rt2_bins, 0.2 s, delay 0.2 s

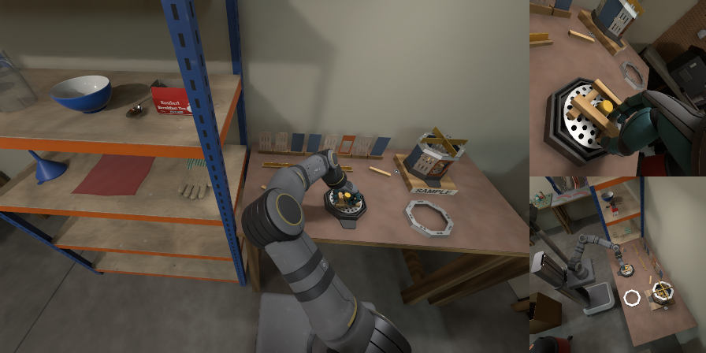R 490 -71 57, 0 0 -100, -4 -100 0, 35, tips 12 16 104, 18 64 106, 3 63 105. Base. Camera 19 166 668, 68 6 -73, 9 -100 0

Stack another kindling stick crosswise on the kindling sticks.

0 129 136 140 128 128 139 143 128 128 128 128 128 128 128 128 128 128 128 128
